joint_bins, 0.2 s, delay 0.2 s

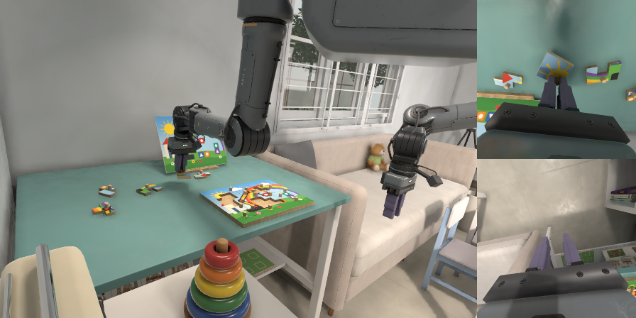R joints 47 35 -91 108 -73 -40 103, 291 -136 72, 0 0 -100, -81 59 0, 28. L joints 3 1 49 92 17 -84 -16, 321 587 74, 12 14 -98, -77 64 0, 11. Torso joints 518. Base. Camera -552 104 408, 92 27 -27, 30 -95 8

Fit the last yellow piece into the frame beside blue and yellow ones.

128 128 128 128 128 128 128 75 104 127 93 147 153 126 157 0 128 128 128 128
